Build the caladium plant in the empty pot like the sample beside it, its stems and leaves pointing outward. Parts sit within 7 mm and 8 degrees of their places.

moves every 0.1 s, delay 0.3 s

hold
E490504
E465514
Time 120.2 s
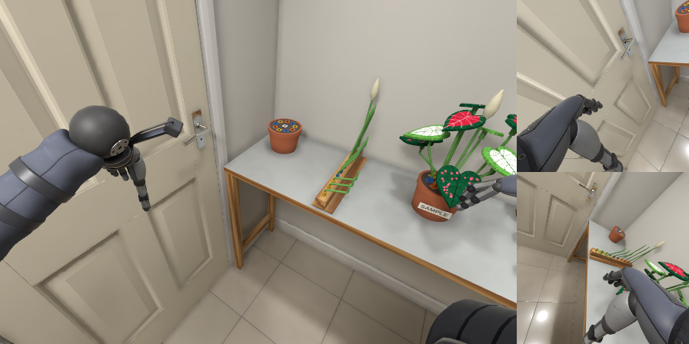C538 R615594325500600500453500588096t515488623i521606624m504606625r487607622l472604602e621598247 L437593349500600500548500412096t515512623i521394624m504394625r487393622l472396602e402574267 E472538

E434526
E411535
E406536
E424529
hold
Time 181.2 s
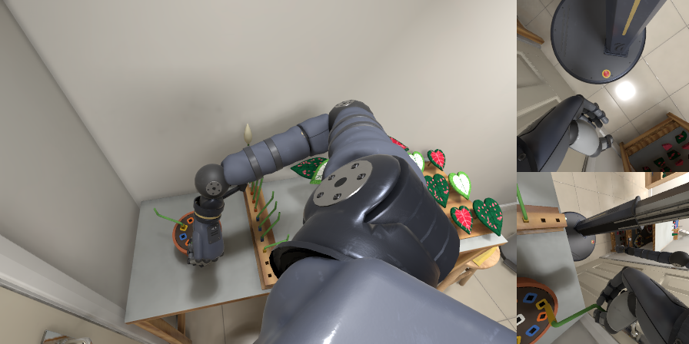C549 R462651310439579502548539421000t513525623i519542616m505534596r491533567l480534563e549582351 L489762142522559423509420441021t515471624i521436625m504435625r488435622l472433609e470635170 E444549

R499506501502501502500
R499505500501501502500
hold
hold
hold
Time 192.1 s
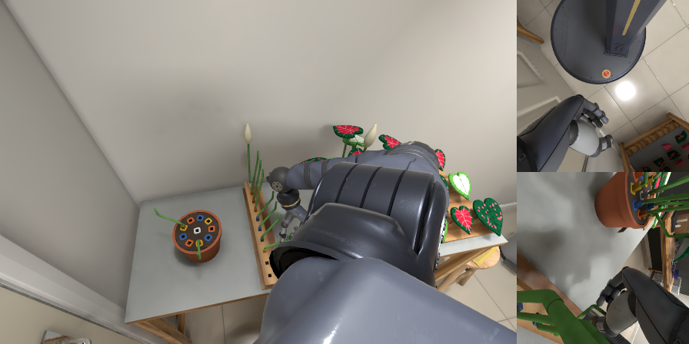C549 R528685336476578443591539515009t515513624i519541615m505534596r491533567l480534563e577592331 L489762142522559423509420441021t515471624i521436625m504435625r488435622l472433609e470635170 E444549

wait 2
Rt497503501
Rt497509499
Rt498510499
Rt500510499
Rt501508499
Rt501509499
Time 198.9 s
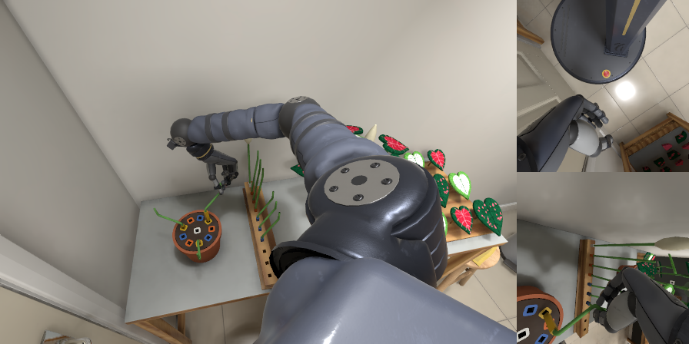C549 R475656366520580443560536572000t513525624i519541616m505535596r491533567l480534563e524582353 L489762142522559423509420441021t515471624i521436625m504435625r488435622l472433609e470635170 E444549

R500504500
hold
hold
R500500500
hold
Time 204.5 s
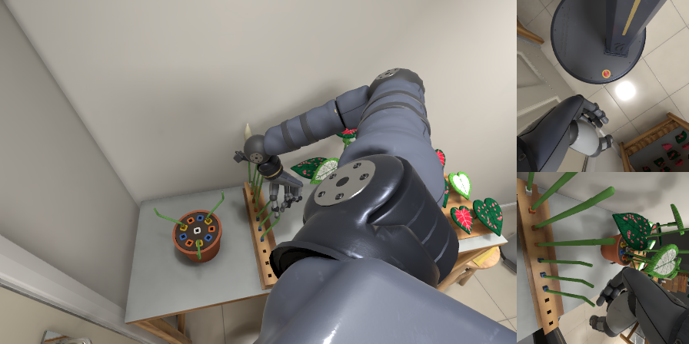C549 R521659346507579439571539559009t515513624i519542616m505534596r491533567l480534563e565564349 L489762142522559423509420441021t515471624i521436625m504435625r488435622l472433609e470635170 E444549

R498512499
R499507499
hold
hold
hold
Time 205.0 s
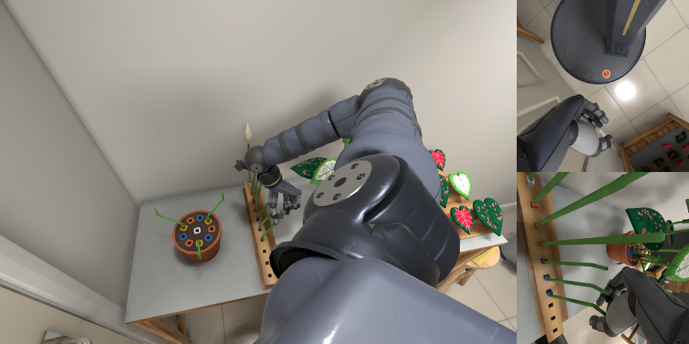C549 R520667346507579439571539558009t515513624i519542616m505534596r491533567l480534563e562569350 L489762142522559423509420441021t515471624i521436625m504435625r488435622l472433609e470635170 E444549

Rt497502501
Rt498509499
Rt498510499
Rt500510499
Rt501508499
Rt501508498
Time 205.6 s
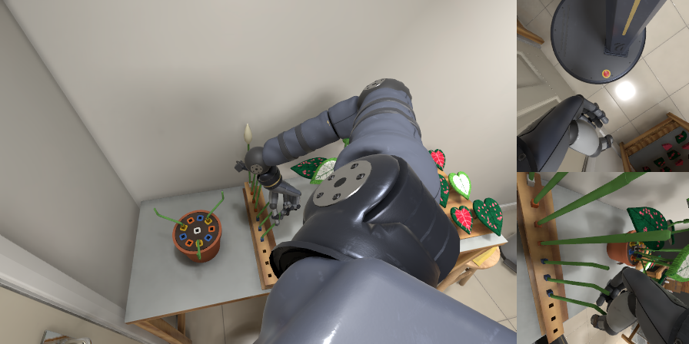C549 R520668346507579439571539558005t513518624i519542616m505534596r491533567l480534563e562570350 L489762142522559423509420441021t515471624i521436625m504435625r488435622l472433609e470635170 E444549

Rt501509498i500499499
R500500500
Rt500507499
Ri501498499m500499500
Ri501497499
hold
R500499500
R498497500
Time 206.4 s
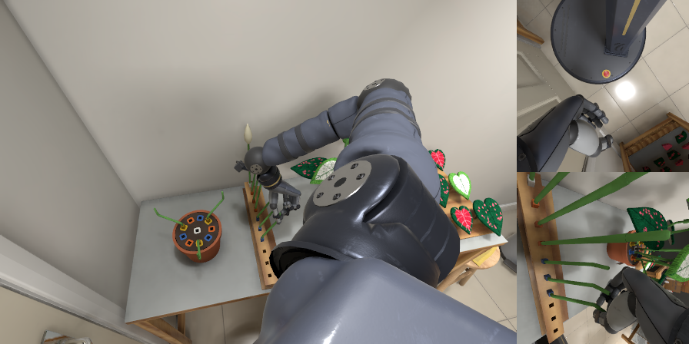C549 R520668346507579439571539558000t513525623i519542616m506535596r491533567l480534563e562570350 L489762142522559423509420441021t515471624i521436625m504435625r488435622l472433609e470635170 E444549

R495494500
R496487500
R498480500
R499474500
R499470500
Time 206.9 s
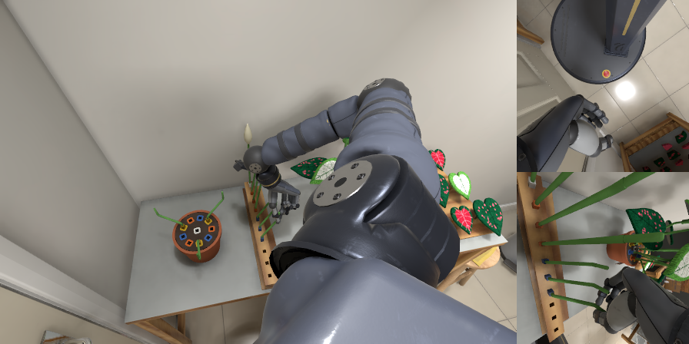C549 R519666346507579439571539558000t513525623i521542617m506534596r491533567l480534563e562569350 L489762142522559423509420441021t515471624i521436625m504435625r488435622l472433609e470635170 E444549

R495466500500496501500t499507499
R488462501501492501500
R472465503502485502500
R455471505504480504500
R446477506505478506500e470513511
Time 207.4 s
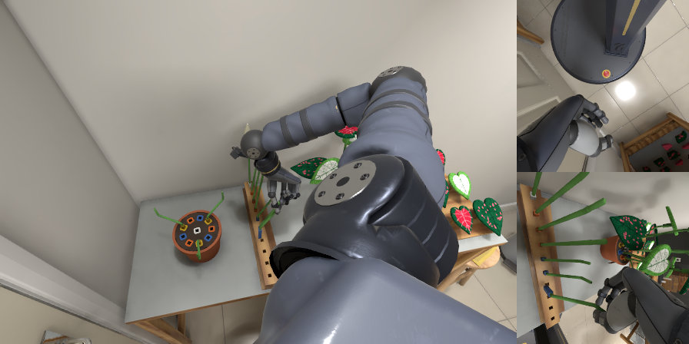C549 R518654346507579439571539559000t513525623i521542617m505535596r491533567l480534563e566563349 L489762142522559423509420441021t515471624i521436625m504435625r488435622l472433609e470635170 E444549

R444480507504478507500
R445483509503477507500
R446485509503477506500
R445486511502475505500
R445487513501474505500
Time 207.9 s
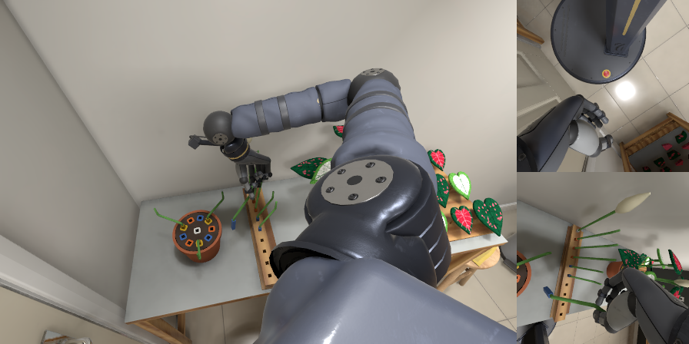C549 R496637349520584450541539583000t513525624i521542617m505535596r491533567l480534563e554567353 L489762142522559423509420441021t515471624i521436625m504435625r488435622l472433609e470635170 E444549

R448488514501472502500e460502504
R452489515501471499500e460498502
R459488517501472496500
R468488518501473493500
R480489519503478489500
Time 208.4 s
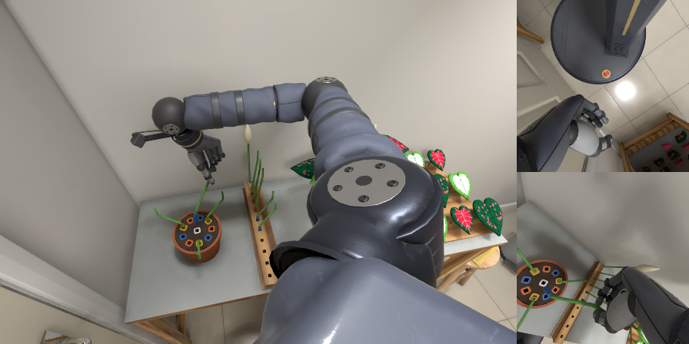C549 R469630356532588464499538592000t513525624i521542617m505535596r491533567l480534563e532572356 L489762142522559423509420441021t515471624i521436625m504435625r488435622l472433609e470635170 E444549

R489492519505484488500
R496503513503491492500
R500515506501497497500
R502520502501499499500
R501520500
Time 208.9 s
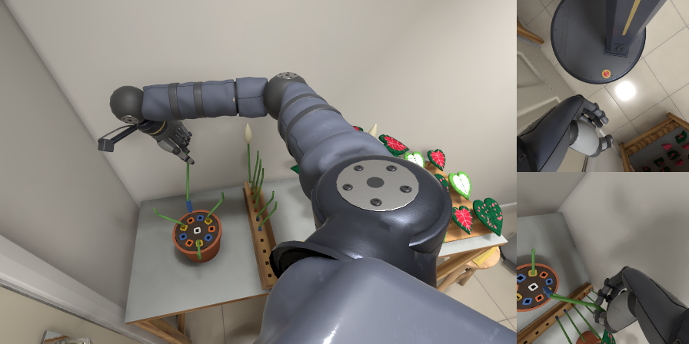C549 R453623366556582487462539584000t513525624i521542617m505535596r491533567l480534563e514569356 L489762142522559423509420441021t515471624i521436625m504435625r488435622l472433609e470635170 E444549

R500517499
R500512499
R500506499
hold
R500500500
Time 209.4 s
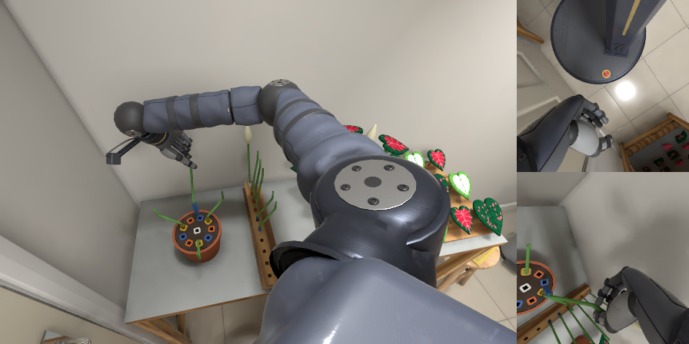C549 R452632369561579492459540582000t513525624i521542617m505535596r491533567l480534563e513573354 L489762142522559423509420441021t515471624i521436625m504435625r488435622l472433609e470635169 E444549

hold
hold
R500502500501500501500
R500505500502499501500
R500506499502498500500
R500505499502498500500
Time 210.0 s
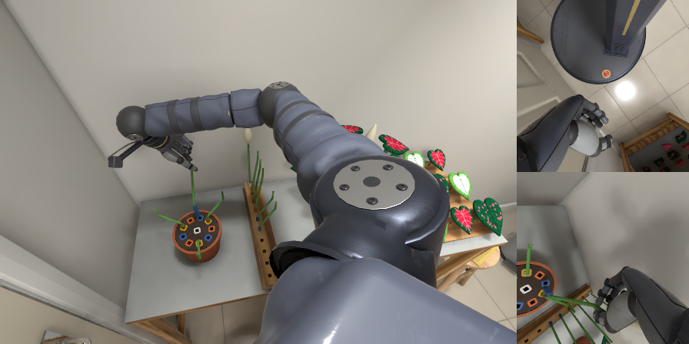C549 R452634369561579492459539582000t513525624i521542617m505535596r491533567l480534563e513574354 L489762142522559423509420441021t515471624i521436625m504435625r488435622l472433609e470635170 E444549

R500505499502498500500
R500505500502498501500
hold
R500501500500500500500
hold
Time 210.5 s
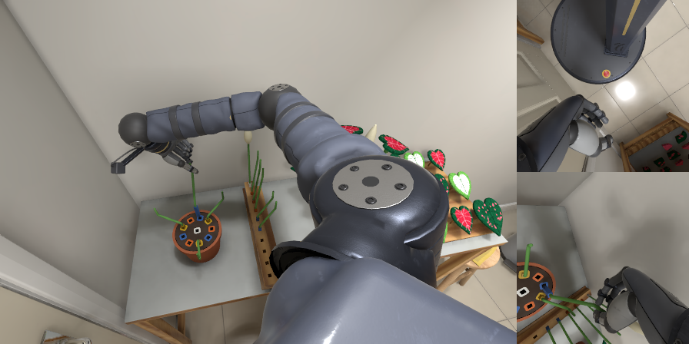C549 R452636369561579497457536583000t513525624i521542617m505535596r491533567l480534563e513575354 L489762142522559423509420441021t515471624i521436625m504435625r488435622l472433609e470635170 E444549

hold
R500502500
R501505500
R501506500
R501505500
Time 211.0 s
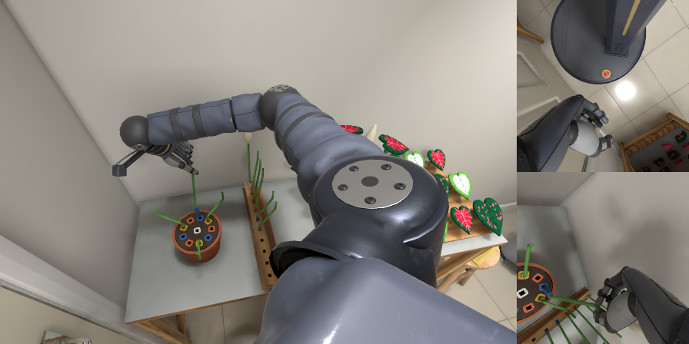C549 R452637369560580498456535583000t513525624i521542617m505535596r491533567l480534563e513575354 L489762142522559423509420441021t515471624i521436625m504435625r488435622l472433609e470635170 E444549

R500505500e499498500
R500505500
R500504500
R500504500
R500502500
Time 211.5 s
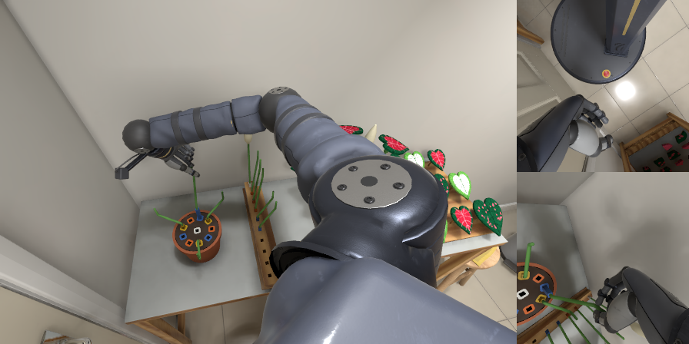C549 R452640369560580498456535583000t513525624i521542617m505535596r491533567l480534563e513576354 L489762142522559423509420441021t515471624i521436625m504435625r488435622l472433609e470635170 E444549

hold
hold
R500506500
R500513500
R499516500
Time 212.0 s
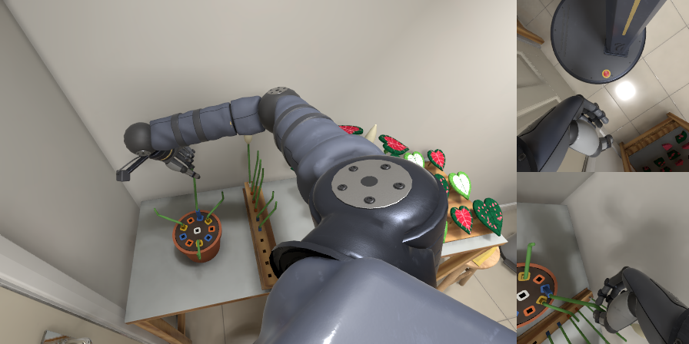C549 R452642369560580498456535583000t513525624i521542617m505535596r491533567l480534563e513576354 L489762142522559423509420441021t515471624i521436625m504435625r488435622l472433609e470635170 E444549

R499514500
R500511501
R500508501
R501504501t501507499
hold
